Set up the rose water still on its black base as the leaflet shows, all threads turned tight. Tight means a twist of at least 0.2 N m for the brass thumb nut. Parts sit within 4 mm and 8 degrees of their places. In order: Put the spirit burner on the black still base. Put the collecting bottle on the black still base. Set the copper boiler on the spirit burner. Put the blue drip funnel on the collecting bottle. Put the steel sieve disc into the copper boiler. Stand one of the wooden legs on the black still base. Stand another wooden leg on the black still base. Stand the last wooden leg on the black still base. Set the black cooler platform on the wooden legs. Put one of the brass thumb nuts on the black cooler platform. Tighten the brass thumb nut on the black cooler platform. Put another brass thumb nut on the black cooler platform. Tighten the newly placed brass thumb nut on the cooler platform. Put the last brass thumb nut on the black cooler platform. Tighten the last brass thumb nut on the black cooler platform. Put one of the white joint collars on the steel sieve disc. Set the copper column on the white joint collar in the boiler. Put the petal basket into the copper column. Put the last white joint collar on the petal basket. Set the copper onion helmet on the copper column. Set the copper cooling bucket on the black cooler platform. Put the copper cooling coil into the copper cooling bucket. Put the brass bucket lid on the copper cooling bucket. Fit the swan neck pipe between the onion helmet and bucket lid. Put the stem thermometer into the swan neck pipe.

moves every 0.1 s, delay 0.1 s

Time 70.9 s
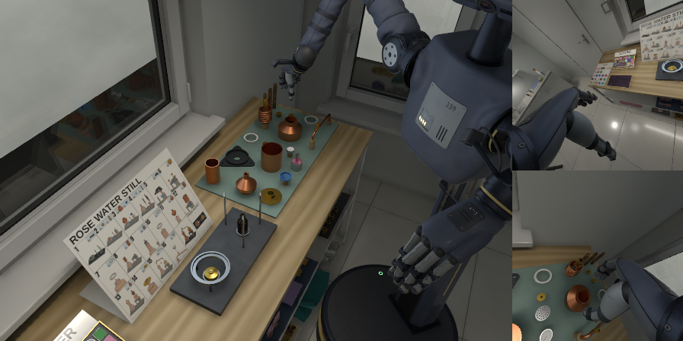C541 R537710600499600499479501598065t515507624i524586626m506587625r490540566l478539559e579594587 L573637353500600500594500534096t515512623i521394624m504394625r487393622l472396602e653635329

R510546517501510500500
R506547509500509500500
R504541505500507500500
R502529501501504500500
R501517500501502500500
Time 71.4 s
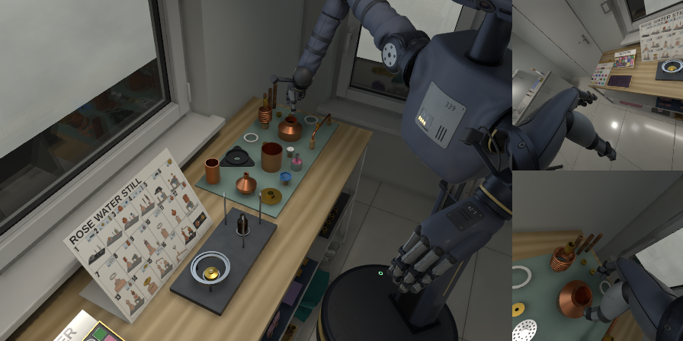C541 R541734607500600499495501600065t515507624i524586626m506587625r490540566l478539559e576615593 L573637353500600500594500534096t515512623i521394624m504394625r487393622l472396602e653635329

R500507500
hold
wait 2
R500500500
R499500500
hold
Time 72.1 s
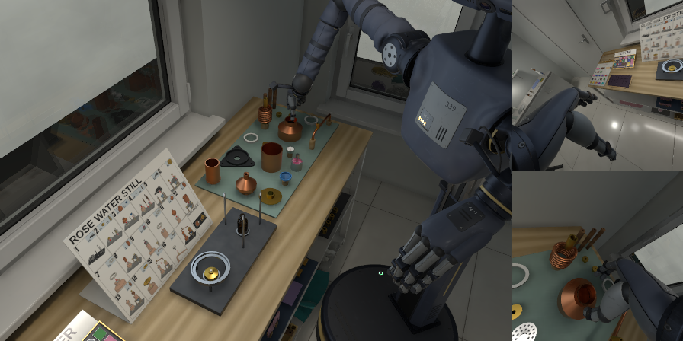C541 R541737607500600500496500600065t515507624i524586626m506587625r490540566l478539559e576617593 L573637353500600500594500534096t515512623i521394624m504394625r487393622l472396602e653635329

hold
R500506499
R500513499
R500517500
R501519500
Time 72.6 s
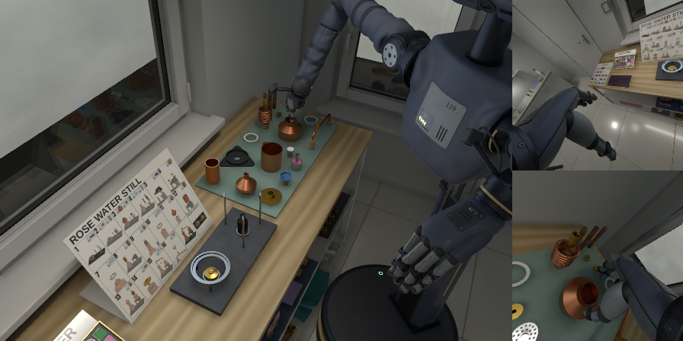C541 R541741607500600500496500600065t515507624i524586626m506587625r490540566l478539559e576622594 L573637353500600500594500534096t515512623i521394624m504394625r487393622l472396602e653635329

R501516500
R500510500
R500505500
hold
hold
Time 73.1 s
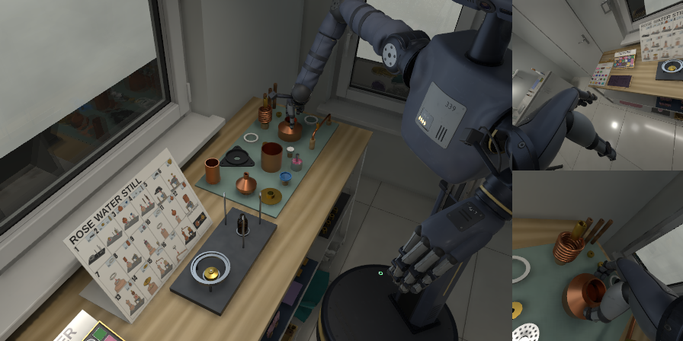C541 R541747607500600500496500600065t515507624i524586626m506587625r490540566l478539559e576627594 L573637353500600500594500534096t515512623i521394624m504394625r487393622l472396602e653635329

hold
Rt500505500i500496500m500495500
hold
Rt500505500i500496500m500495500
Rt500504500i500495500m500495500
Rt500504500m500495500
Rt499504500i500495500m500495500
